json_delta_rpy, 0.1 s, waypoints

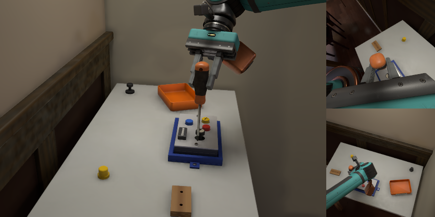R 697 32 198, 2 67 -74, 100 -6 -3, 30. Camera 497 747 470, 34 -84 -42, -92 -39 3

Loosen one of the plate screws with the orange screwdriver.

{"arm": {"position": {"x": -0.2, "y": -0.5, "z": -0.7}, "rotation": {"roll": -0.1, "pitch": 0.0, "yaw": -0.2}, "grip": 0.00}}
